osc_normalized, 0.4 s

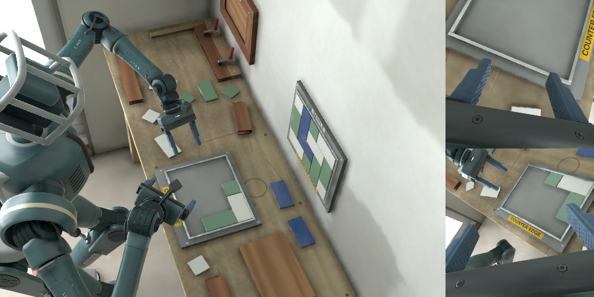R 375 -125 275, 33 73 -60, 82 -54 -20, 110. L 433 183 71, 27 -62 -74, -92 -40 0, 70. Base. Camera 381 -977 1562, 9 60 -79, 99 -12 2

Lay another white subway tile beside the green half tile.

[0.000, 0.000, 0.000, 0.000, 0.000, 0.000, -1.00, -0.314, 0.344, -0.073, 0.020, 0.006, 0.125, -0.27, 0.000, 0.000, 0.000]
